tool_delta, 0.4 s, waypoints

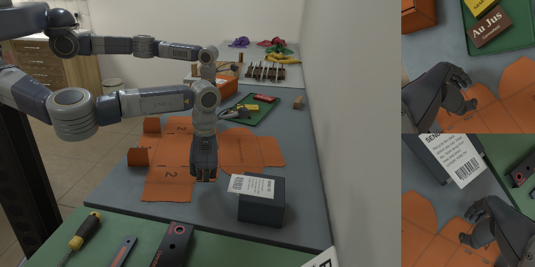R 23 480 668, 1 82 58, -1 58 -82, 35, tips 15 22 124, 21 72 126, 4 72 126, -12 72 122, -27 75 109. L 41 479 1043, -5 82 -57, -6 -57 -82, 34, tips 15 -22 124, 21 -72 125, 4 -71 125, -12 -72 122, -27 -74 109. Base. Camera 539, 0 48 88, 100 1 0

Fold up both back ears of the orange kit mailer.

R504515530500500500501t500500500i500501500m500500499l500500500 L504484530500500500501t500500500i500500500m500500500r500499500l500499500 B500500500
